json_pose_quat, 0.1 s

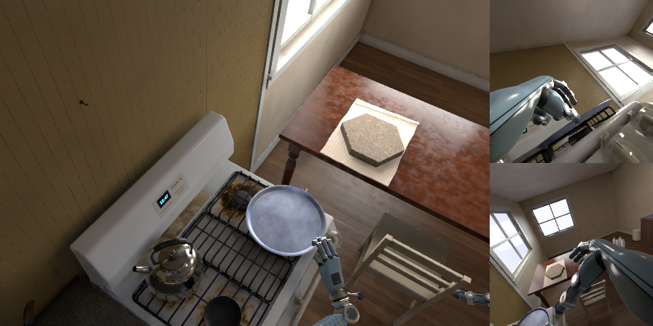R 483 -48 639, 31 77 -55, 92 -38 -1, 108, tips 16 23 126, 25 155 127, 7 155 127, -11 156 122, -28 156 103. L 681 260 70, 51 65 -56, -34 -44 -83, 28, tips 17 -71 128, 25 -116 127, 6 -116 127, -11 -117 122, -19 -56 59. Camera -59 264 1351, 56 28 -78, 53 -85 8
{"right": {"position": [0.483, -0.048, 0.639], "rotation": [0.268, -0.733, -0.487, -0.393], "gripper": 0.108, "thumb": [0.016, 0.023, 0.126], "index": [0.025, 0.155, 0.127], "middle": [0.007, 0.155, 0.127], "ring": [-0.011, 0.156, 0.122], "little": [-0.028, 0.156, 0.103]}, "left": {"position": [0.681, 0.260, 0.070], "rotation": [0.445, -0.834, 0.287, -0.154], "gripper": 0.028, "thumb": [0.017, -0.071, 0.128], "index": [0.025, -0.116, 0.127], "middle": [0.006, -0.116, 0.127], "ring": [-0.011, -0.117, 0.122], "little": [-0.019, -0.056, 0.059]}}

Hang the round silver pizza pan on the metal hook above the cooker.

{"right": {"position": [0.483, -0.048, 0.638]}, "left": {"position": [0.686, 0.274, 0.053], "rotation": [0.467, -0.822, 0.283, -0.161], "gripper": 0.027, "thumb": [0.017, -0.073, 0.128], "middle": [0.006, -0.115, 0.127], "little": [-0.020, -0.057, 0.057]}}
